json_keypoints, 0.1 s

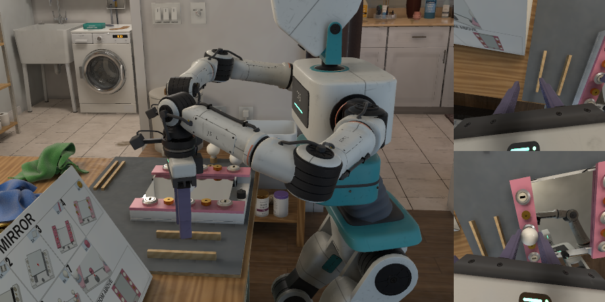R 454 79 101, 0 0 -100, -48 -87 0, 43. L 460 320 119, 0 0 -100, 13 -99 0, 54. Base. Camera 430 1302 651, -6 -94 -35, -100 7 -2
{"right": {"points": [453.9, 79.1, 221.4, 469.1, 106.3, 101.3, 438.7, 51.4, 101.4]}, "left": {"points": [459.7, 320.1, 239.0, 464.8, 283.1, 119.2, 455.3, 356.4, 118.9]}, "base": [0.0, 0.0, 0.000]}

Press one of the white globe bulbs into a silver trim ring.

{"right": {"points": [453.9, 79.0, 216.4, 466.9, 102.4, 96.3, 440.8, 55.3, 96.4]}, "left": {"points": [459.6, 320.2, 239.1, 464.9, 283.1, 119.2, 455.3, 356.4, 118.9]}}
